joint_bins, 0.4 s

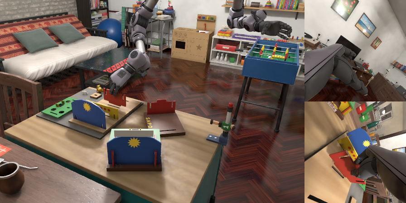R joints -22 30 80 -22 -56 59, 252 -604 886, -33 -35 -88, 72 -69 0, 1, tips 15 39 125, 21 56 125, 5 55 126, -12 42 57, -28 39 51. L joints -28 15 138 155 25 -69, 431 185 1213, 83 -52 -18, -55 -81 -21, 96, tips 15 12 123, 26 -105 124, 5 -106 125, -16 -106 122, -40 -102 103. Torso joints 664. Base. Camera 1418 -762 1443, -85 27 -46, 29 96 2

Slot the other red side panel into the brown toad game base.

153 106 129 116 131 87 0 128 128 128 128 128 128 128 128 128 128 128 128 128 128 128 128 128 128 128 128 128 255 128 128 128 128 128 128 128 128 128 128 128 128 128 128 128 128 128 128 128
